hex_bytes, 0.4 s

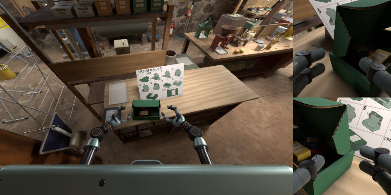R 144 634 355, -59 22 78, 76 -19 62, 48, tips 0 -33 146, 12 32 147, -12 31 147. L -147 636 352, 58 22 78, 76 19 -62, 47, tips 0 33 146, 12 -31 147, -12 -31 147. Base. Head 0 53. Camera 1619, 0 80 60, 100 0 0

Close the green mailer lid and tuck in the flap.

9728AA814AE962390C69C8007D480180082980080082B8019727558095186216FC6988008318018007CB8008007D2801800800800800800
